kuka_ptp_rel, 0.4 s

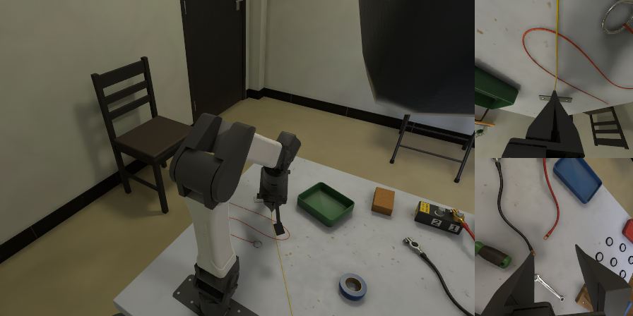R joints -16 -29 133 49 80 115, 338 -305 138, 49 5 -87, 70 -63 35, 75. L joints -1 -3 130 28 102 22, 368 324 32, 42 21 -88, -44 90 0, 0. Camera -214 51 658, 68 46 -57, 55 -84 -1

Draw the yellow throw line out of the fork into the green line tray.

L: PTP_REL {A1 0.37, A2 -1.95, A3 -1.30, A4 3.48, A5 0.06, A6 0.52}
